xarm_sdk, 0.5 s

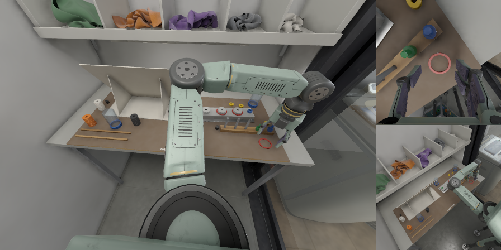R 584 -324 859, 0 0 -100, -66 -75 0, 70. Base. Head 5 49. Camera 234 6 1305, 66 5 -75, 8 -100 0
arm.set_servo_cartesian([583.6, -323.7, 859.1, -179.9, 0.2, -41.3])
arm.set_gripper_position(498)
base.move(0.0, 0.0, 0.0)
head.move(4.7, 48.8)

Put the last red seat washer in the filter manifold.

arm.set_servo_cartesian([582.4, -325.0, 850.4, -179.9, 0.2, -40.3])
base.move(0.3, 0.2, 0.0)
